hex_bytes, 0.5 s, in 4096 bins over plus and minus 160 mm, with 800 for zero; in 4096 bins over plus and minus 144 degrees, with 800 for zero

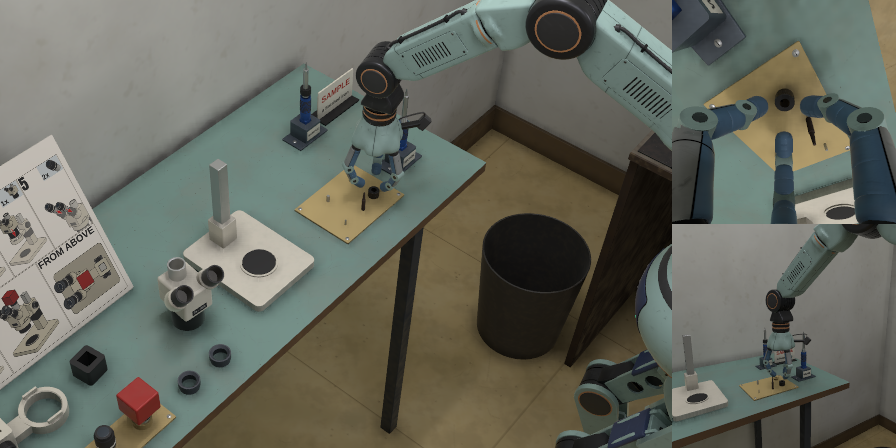R 113 1305 1380, 0 100 0, -20 0 -98, 34, tips 0 -25 146, 22 12 146, -22 13 146. Camera 2156, 2 72 69, 100 -3 0

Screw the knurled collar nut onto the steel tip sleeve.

7FC807879800800800C2D800800800800800800800800800
